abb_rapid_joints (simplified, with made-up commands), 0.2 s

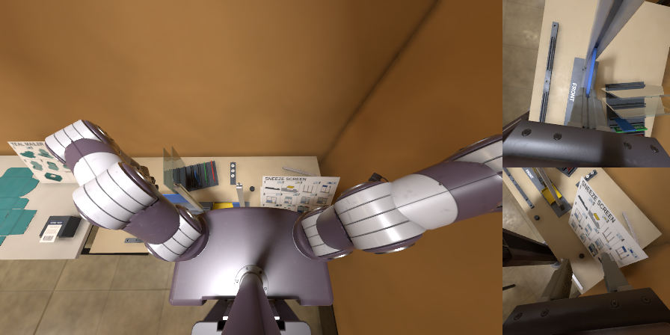R joints 74 3 46 105 -152 -51 -160, 201 -380 1209, 25 43 -87, 89 -45 3, 50. L joints 47 23 57 91 -112 15 -26, 265 485 1065, 0 34 -94, 100 0 0, 5. Torso joints 975. Base. Head 0 62. Camera 6 0 1832, 47 0 -88, 0 -100 0
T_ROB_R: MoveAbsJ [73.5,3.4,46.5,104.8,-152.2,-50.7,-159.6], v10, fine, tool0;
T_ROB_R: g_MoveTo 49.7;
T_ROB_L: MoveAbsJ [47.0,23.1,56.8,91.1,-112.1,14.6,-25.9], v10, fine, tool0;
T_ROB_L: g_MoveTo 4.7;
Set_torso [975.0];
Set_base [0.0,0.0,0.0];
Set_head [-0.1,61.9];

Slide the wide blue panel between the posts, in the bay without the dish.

T_ROB_R: MoveAbsJ [73.5,3.4,46.5,104.7,-152.2,-50.7,-159.6], v10, fine, tool0;
T_ROB_L: MoveAbsJ [47.1,27.8,65.2,79.4,-117.3,15.1,-20.8], v300, fine, tool0;
T_ROB_L: g_MoveTo 0.0;
Set_base [0.0,0.1,0.0];
Set_head [0.0,61.8];
